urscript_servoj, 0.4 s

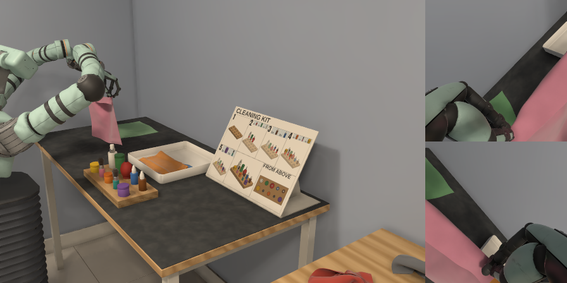R joints 136 64 -74 104 126 -112 107, 541 -105 1090, -1 0 -100, 100 0 -1, 0, tips 9 42 100, 17 33 102, 4 52 103. L joints 135 63 -73 104 126 -112 108, 540 91 1091, 0 0 -100, -100 1 0, 0, tips 15 -28 104, 17 -35 103, 6 -37 105. Torso joints 110. Base. Camera -204 -1699 1461, 60 74 -32, 78 -63 0
servoj([2.3663, 1.1248, -1.2912, 1.8157, 2.2049, -1.9492, 1.8609]) # right
rq_move(255) # right
set_thumb([0.009, 0.042, 0.100]) # right
set_index([0.017, 0.033, 0.102]) # right
set_middle([0.004, 0.052, 0.103]) # right
servoj([2.3571, 1.0956, -1.2703, 1.8108, 2.1951, -1.9601, 1.8779]) # left
rq_move(255) # left
set_thumb([0.015, -0.028, 0.104]) # left
set_index([0.017, -0.035, 0.103]) # left
set_middle([0.006, -0.037, 0.105]) # left
set_torso([0.110])
set_base([0.000, 0.000, 0.0000])

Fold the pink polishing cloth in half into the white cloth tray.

servoj([2.3758, 1.1245, -1.2934, 1.8233, 2.2114, -1.9540, 1.8717]) # right
rq_move(254) # right
set_thumb([0.015, 0.055, 0.094]) # right
set_index([0.016, 0.024, 0.096]) # right
set_middle([0.004, 0.047, 0.101]) # right
servoj([2.3617, 1.1049, -1.2692, 1.8235, 2.2005, -1.9613, 1.8843]) # left
set_thumb([0.015, -0.046, 0.098]) # left
set_index([0.016, -0.027, 0.099]) # left
set_middle([0.004, -0.032, 0.101]) # left
set_base([0.028, -0.022, -0.0589])
